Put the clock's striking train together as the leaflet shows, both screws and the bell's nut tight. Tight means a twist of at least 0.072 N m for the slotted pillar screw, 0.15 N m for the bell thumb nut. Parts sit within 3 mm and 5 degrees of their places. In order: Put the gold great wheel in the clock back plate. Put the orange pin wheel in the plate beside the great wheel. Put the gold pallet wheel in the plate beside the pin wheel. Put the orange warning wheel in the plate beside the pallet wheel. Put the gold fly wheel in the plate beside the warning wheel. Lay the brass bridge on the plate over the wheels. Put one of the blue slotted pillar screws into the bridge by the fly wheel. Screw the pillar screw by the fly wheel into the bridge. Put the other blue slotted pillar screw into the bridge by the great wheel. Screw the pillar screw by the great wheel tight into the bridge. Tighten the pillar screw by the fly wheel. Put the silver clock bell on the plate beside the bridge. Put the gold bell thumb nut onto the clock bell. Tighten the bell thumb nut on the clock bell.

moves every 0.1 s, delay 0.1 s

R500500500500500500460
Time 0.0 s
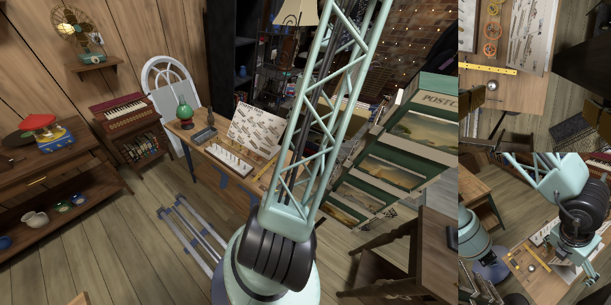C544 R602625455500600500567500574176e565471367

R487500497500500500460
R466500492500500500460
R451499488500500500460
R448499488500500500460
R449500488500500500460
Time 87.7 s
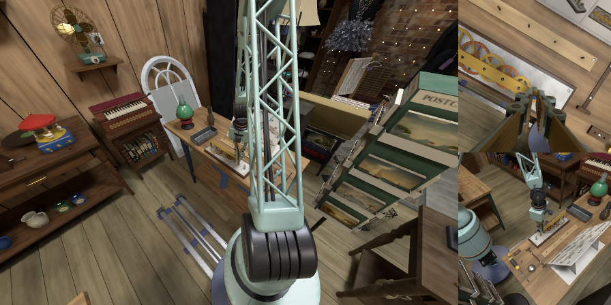C544 R516678420500600500591500458007e519481385

R500500500500540500500
R500500500500540499500
R500500500500540499500
R500500500501541501500
R500500500500541501500
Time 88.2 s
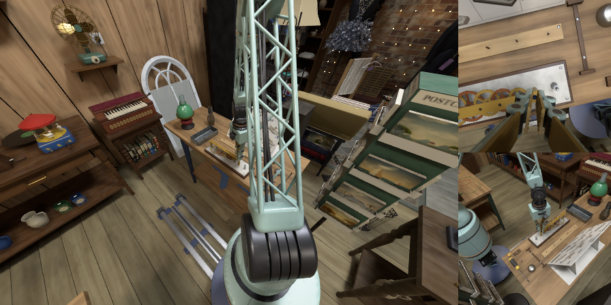C544 R516678420501600500538500408007e518481386

R501500500500541499500
R500500500500540500500
R500500500500540501500
R500500500500541500500
R501500500500541498500
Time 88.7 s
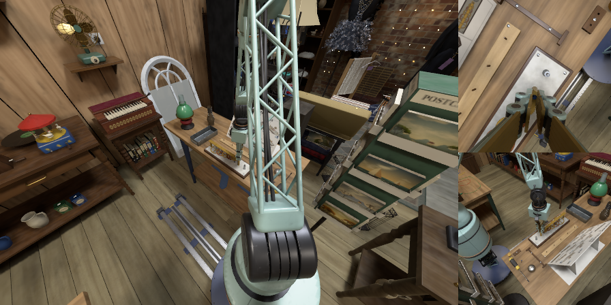C544 R516678420499600500464499407007e519481386

R500500500500540500500
R500500500500540502500
R500500500501532499500
R501501500501515498500
R500501500500503500500
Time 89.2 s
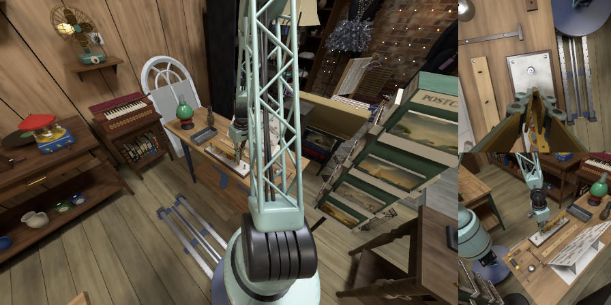C544 R516678420500600500412500453007e518481386

hold
hold
hold
R500501500500499501510
R500501500499500503508
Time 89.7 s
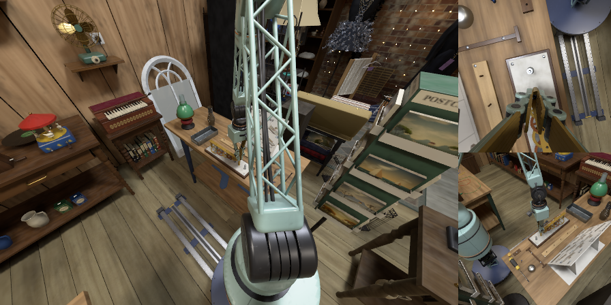C544 R517678420503600501411503455007e517481385

hold
hold
R500501500500491500500
R500501500499475500500
R500501500499464500500
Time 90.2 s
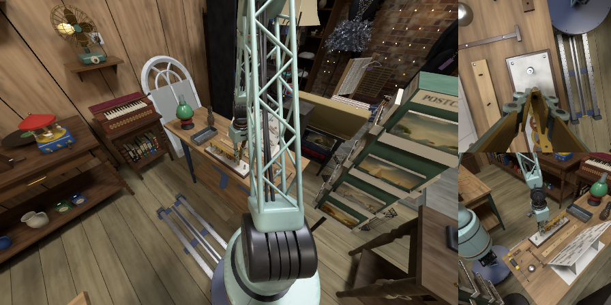C544 R516678420500600500413501451016e518481385

R500501500500460500500
R500501499500459500500
R500501499500460500500
R500501500500460500500
R500501500500460500500
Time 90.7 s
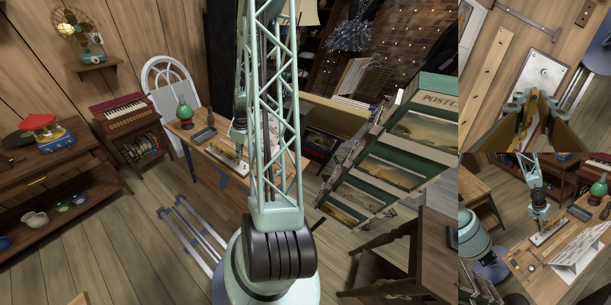C544 R516678420500600500467500406016e518481385

R500501500500460500500
R500501500500460500500
R500501501500460500500
R501501501500460500500
R501501500500460500500
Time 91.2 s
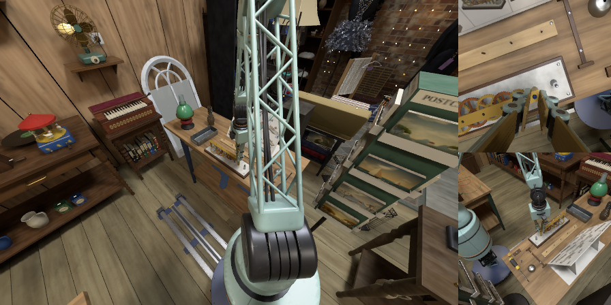C544 R516678420500600500540500409016e519481385

R500501499500460500500
R500501499500460500500
R500501500500460500500
R500501500500460500500
R500501500500460499500
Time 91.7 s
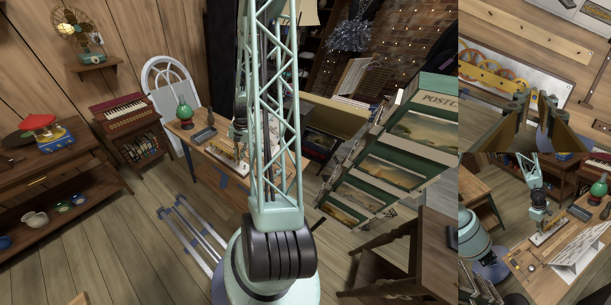C544 R516678420500600500592500461016e519481385

R500501500500460499500
R500501500500460500500
R500501500500460500500
R500501500500460500500
R500501500499460500500
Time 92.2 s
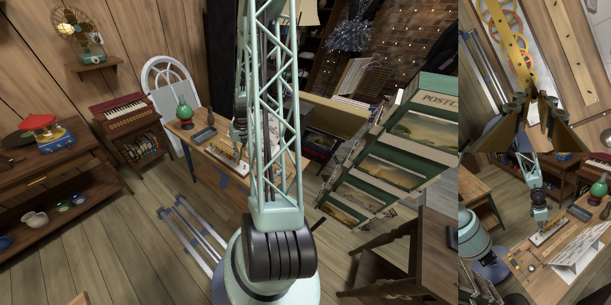C544 R516678420500600500594500535016e519481385

R500501500499460500500
R500501500500460500500
R500501500500460499500
R500501500500459499500
R499501500500460500500
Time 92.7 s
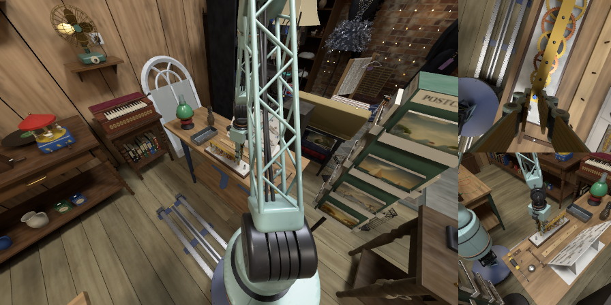C544 R516678420500600500545500589016e518481385

R500501500500460500500
R500501500500460500500
R500501500499460500500
R500501500499460500500
R500501500500460500500
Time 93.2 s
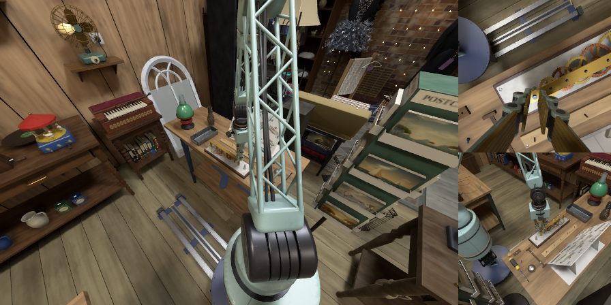C544 R516678420500600500471500596016e518481386

R500501499500460500500
R500501500500460500500
R500501500500460500500
R500501499500463500500
R500501500499478500500
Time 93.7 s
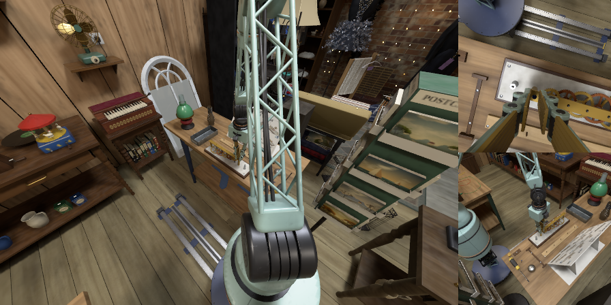C544 R516678420500600500413500550016e519481385

R500501500499493500500
hold
hold
R500501500500501500484
hold
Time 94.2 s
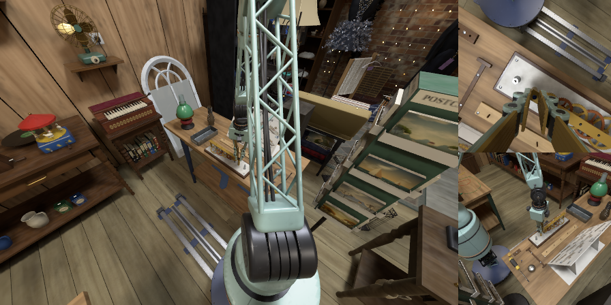C544 R516678420500600500405500531016e519481386

hold
hold
hold
hold
R500500500500504500500
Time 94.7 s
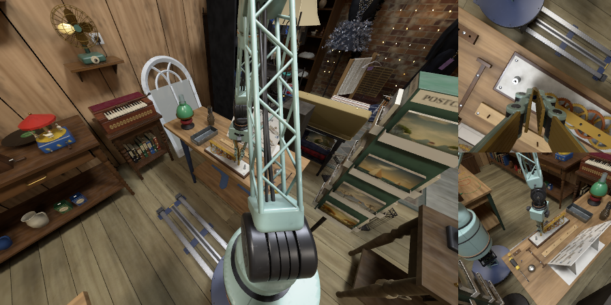C544 R516678420500600500405500532007e519481386

R500500500500518500500
R500500500500533500500
R500500500500539499500
R500500500500540499500
R500500500501540500500
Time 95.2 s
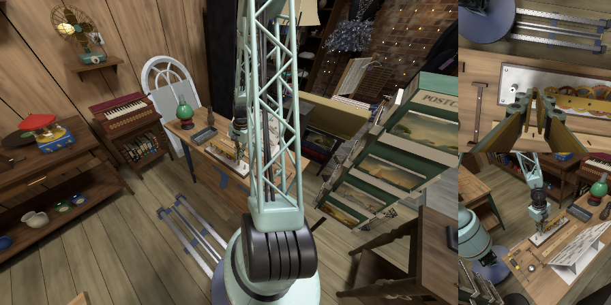C544 R516678420501600500431501572007e519481386

R500500500501540501500
R500500500500541500500
R500500500499541498500
R500500500500540501500
R500500500500541501500
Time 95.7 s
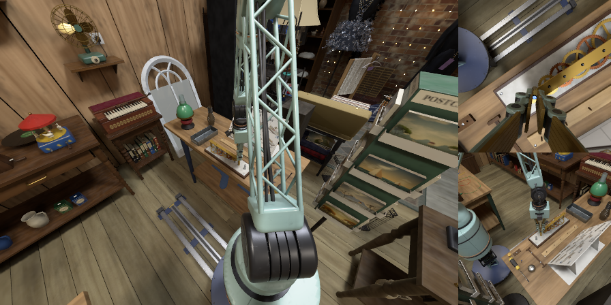C544 R516678420501600500499500600007e518481386

R501500500500541499500
R500500500500540498500
R500500500501540501500
R500500500499541502500
R500500500499541499500
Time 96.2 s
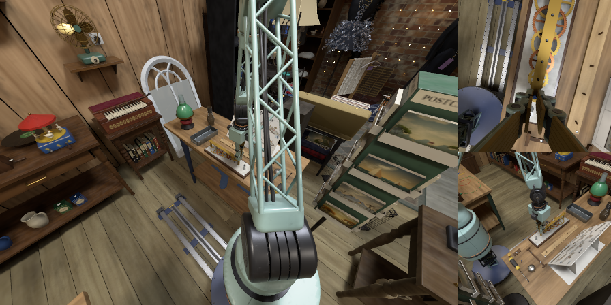C544 R516678420498600500568501573007e519481385

R500500500500540498500
R500500500501540501500
R500500500500541501500
R500500500499541499500
R500500500500540499500
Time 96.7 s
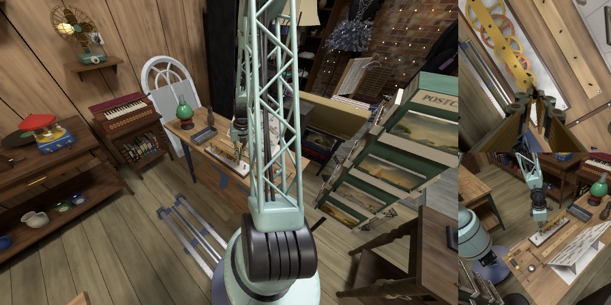C544 R516678420500600500600500507007e519481385

R500500500501541501500
R500500500500541501500
R500500500500540499500
R500500500500540499500
R500500500500541501500
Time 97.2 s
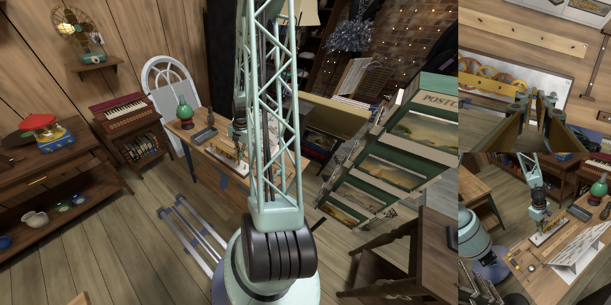C544 R517678420502600500578499437007e518481386

R500500500500541501500
R501500500500540498500
R500500500500540499500
R500500500500541501500
R500500500500541500500
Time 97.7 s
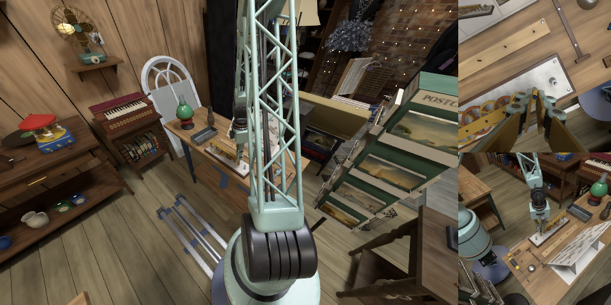C544 R516678420499600500513500401008e518481385

R501500500500541498500
R500500500500540500500
R500500500500541502500
R500500500501541499500
R501500500500541498500
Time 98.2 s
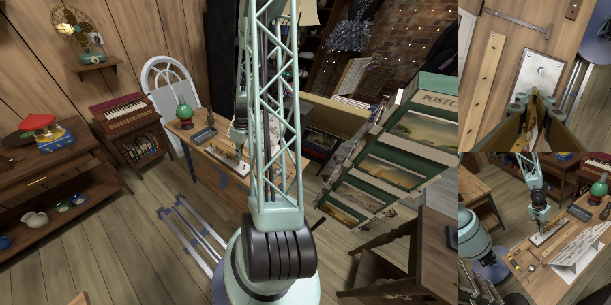C544 R516678420500600500441500419008e519481386

R500500500499540501500
R500500500500529501500
R500500500501512498500
hold
hold
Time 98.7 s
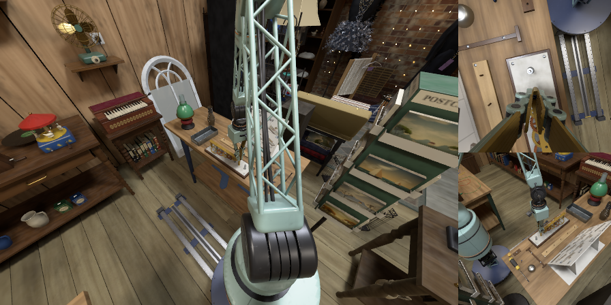C544 R517678420502600501411502455008e517481385

R500500500500500499500
hold
hold
hold
hold
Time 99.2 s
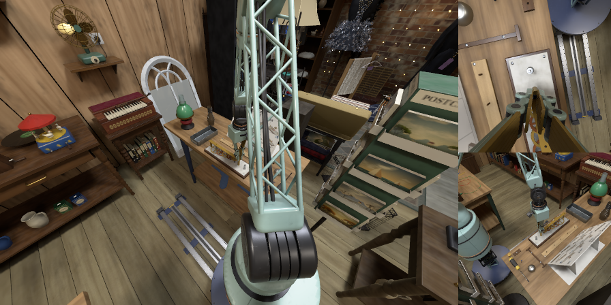C544 R516678420499600500411499454007e518481385

hold
hold
hold
R500500500500501501510
R500501499501499497508
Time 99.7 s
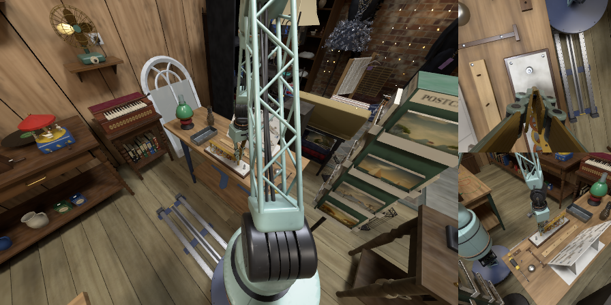C544 R516678421498600500411498455007e519481386

hold
hold
hold
hold
R501500500500499500500
R501501500500487500500
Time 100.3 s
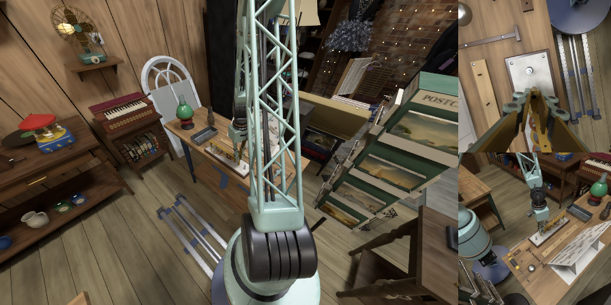C544 R516678420500600500411500454016e518481385

R501501501500471500500
R500501500499461500500
R501501500499459500500
R500501500500460500500
R500501500500460500500
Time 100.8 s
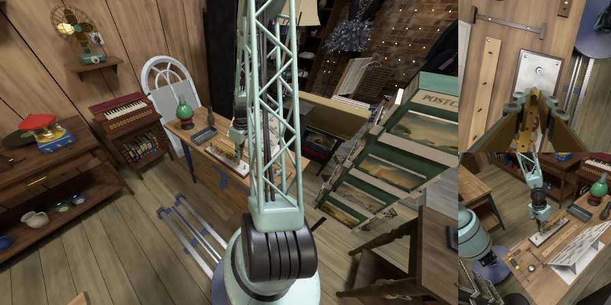C544 R516678420500600500445500416016e519481385

R500501500500460500500
R500501500500460500500
R500501500500460500500
R500501500500460500500
R500501500500460500500
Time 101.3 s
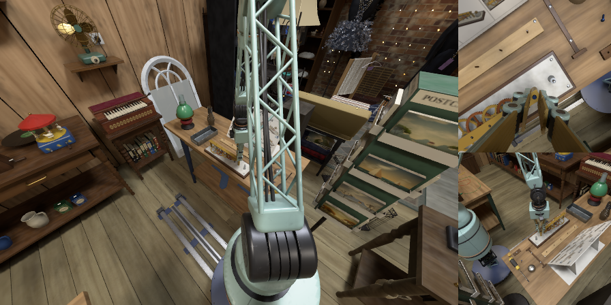C544 R516678420500600500517500402016e519481385

R500501500500460500500
R500501500500460500500
R500501499500460500500
R500501499500460499500
R500501500500460499500
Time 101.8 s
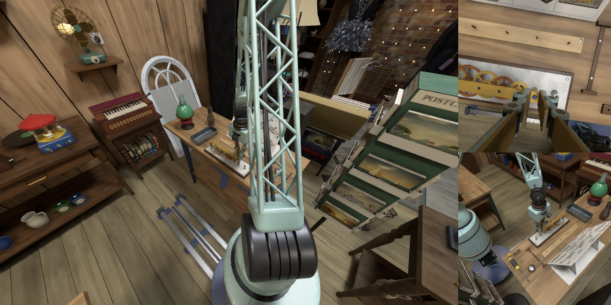C544 R516678420500600500580500440016e519481385

R500501500499460500500
R500501500499460500500
R500501501500460500500
R500501500500460500500
R500501500500460500500
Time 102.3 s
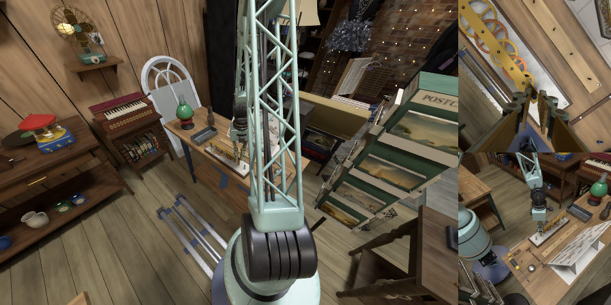C544 R516678420500600500599500511016e519481385

R500501500500460500500
R500501499500460499500
R501501500500460499500
R500501500500460500500
R500501501499460500500
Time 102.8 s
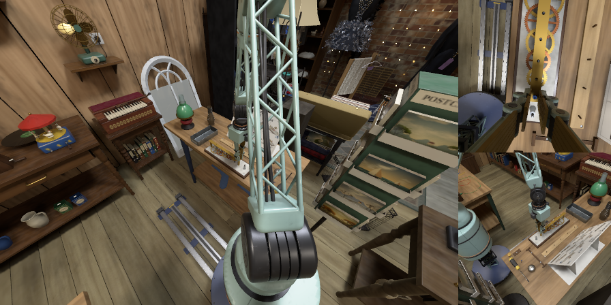C544 R516678420500600500565500576015e519481385

R500501500500460500500
R500501500500460500500
R500501499500460500500
R500501500500460500500
R500501500500459500500
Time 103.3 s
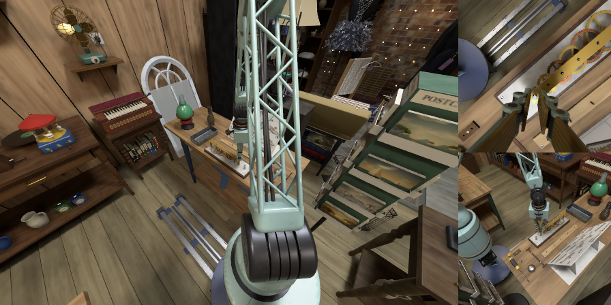C544 R516678420500600500495500600016e519481385

R500501500500460500500
R500501500500460500500
R500501500500460500500
R500501500500460500500
R500501500500460500500
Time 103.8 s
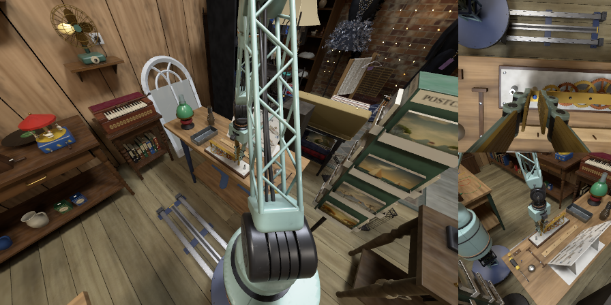C544 R516678420500600500428500569016e519481385

R500501500499469500500
R500501500500485499500
hold
R500501500500500500500
R500501500
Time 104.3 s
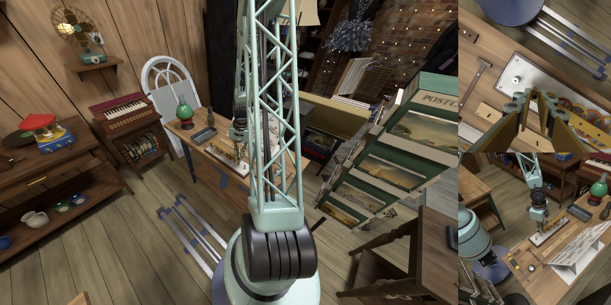C544 R516678420501600501405500532015e518481385

hold
hold
R500501500500501500485
hold
hold
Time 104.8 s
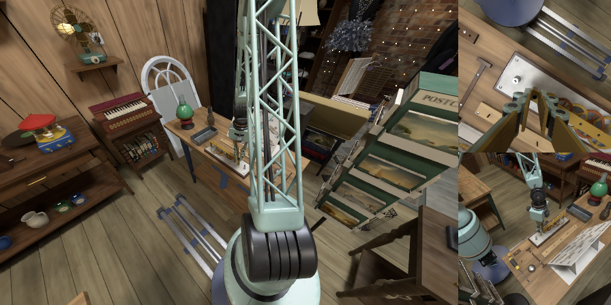C544 R516678420500600500405500532014e519481385

R500500500
hold
hold
R500500500500509500500
R500500500500525500500
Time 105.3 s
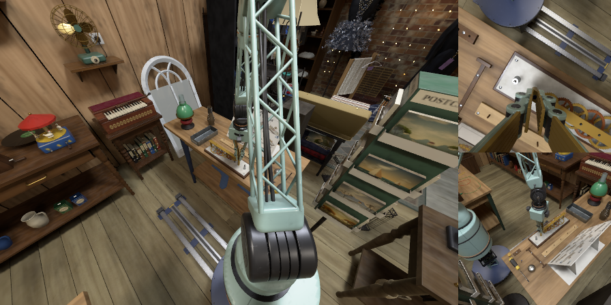C544 R516678420500600500406500533007e519481386

R500500500500536500500
R500500500500540500500
R500500500500540500500
R500500500500540500500
R500500500500540500500
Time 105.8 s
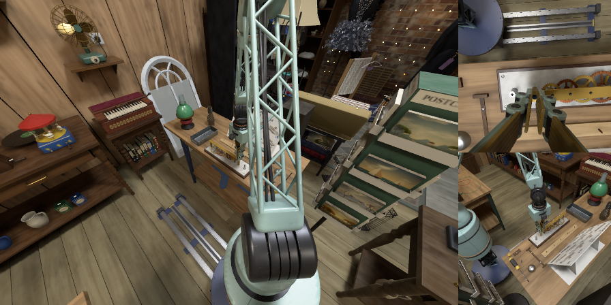C544 R516678420500600500448500585007e519481386

R500500500500540500500
R500500500500540500500
R500500500500540500500
R500500500500540500500
R500500500500540500500
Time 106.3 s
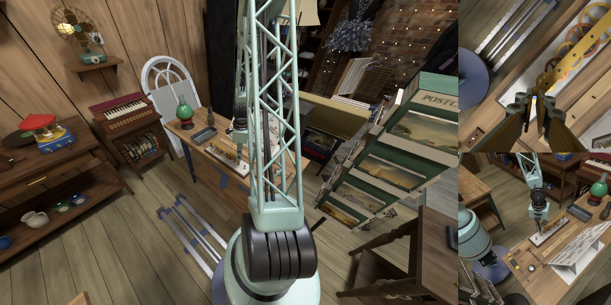C544 R516678420500600500521500598007e519481386

R500500500500540500500
R500500500500540500500
R500500500500540500500
R500500500500540500500
R500500500500540500500
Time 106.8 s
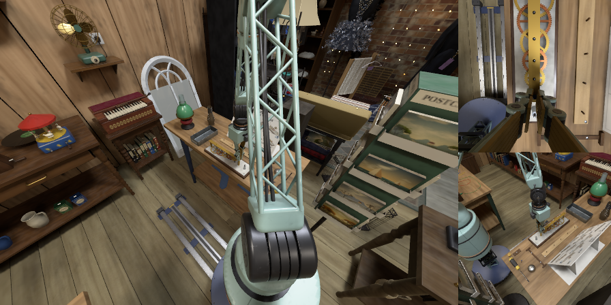C544 R516678420500600500582500557007e519481385

R500500500500540500500
R500500500500540500500
R500500500500540500500
R500500500500540500500
R500500500500540500500
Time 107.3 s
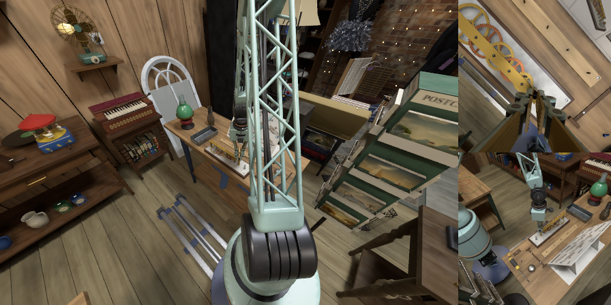C544 R516678420500600500599500486007e518481385

R500500500500540500500
R500500500500540500500
R500500500500540500500
R500500500500540500500
R500500500500540500500
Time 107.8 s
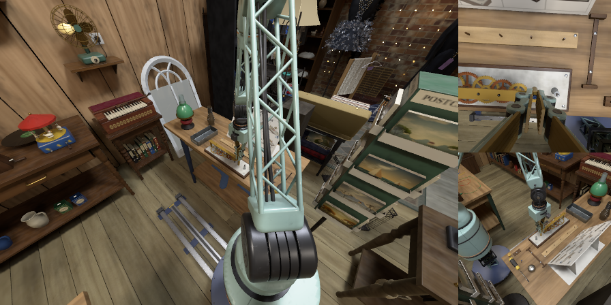C544 R516678420500600500562499422007e519481386

R500500500501541500500
R500500500501540500500
R500500500500540500500
R500500500499540501500
R500500500500540500500
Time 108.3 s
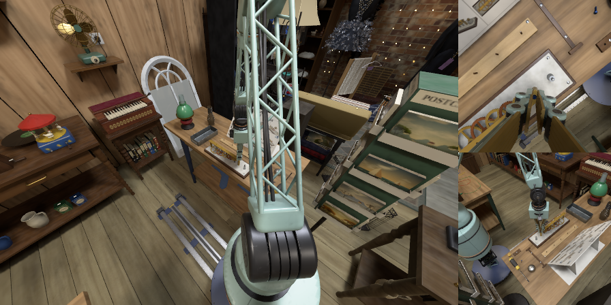C544 R516678420499600500491500400007e518481385

R500500500501540498500
R500501500500540500500
R500501500499540503500
R500501500500541501500
R501501500501537497500
